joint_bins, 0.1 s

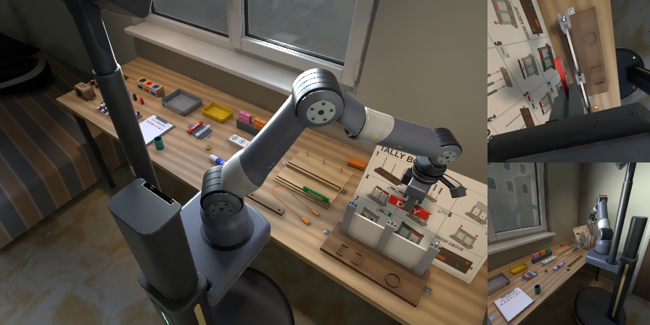R joints 52 42 69 0 70 -142, 381 -415 1034, 0 0 -100, -100 1 0, 5. Torso joints 554. Base. Camera -342 -416 1792, 54 45 -71, 61 -79 -4

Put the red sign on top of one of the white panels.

133 133 123 128 128 123 0 128 128 128 128
